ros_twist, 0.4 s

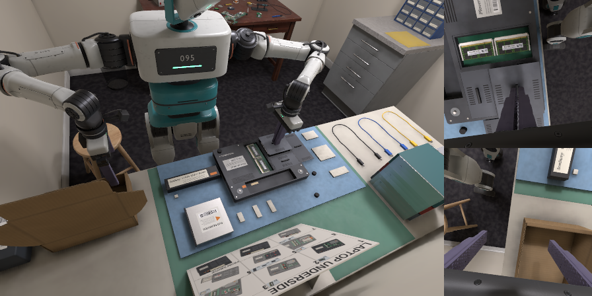R 350 -300 977, 0 0 -100, 100 9 0, 128. L 335 337 930, 0 0 -100, -100 -9 0, 4. Base. Camera 850 -126 1631, -58 25 -77, 28 95 9

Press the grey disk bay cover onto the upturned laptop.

right_twist: {linear: {x: 0.000, y: 0.000, z: 0.000}, angular: {x: 0.00, y: 0.00, z: 0.00}}
right_gripper: {position: 0.128}
left_twist: {linear: {x: 0.000, y: -0.001, z: -0.026}, angular: {x: 0.00, y: 0.00, z: 0.00}}
left_gripper: {position: 0.000}
cmd_vel: {linear: {x: 0.000, y: 0.000}, angular: {z: 0.000}}
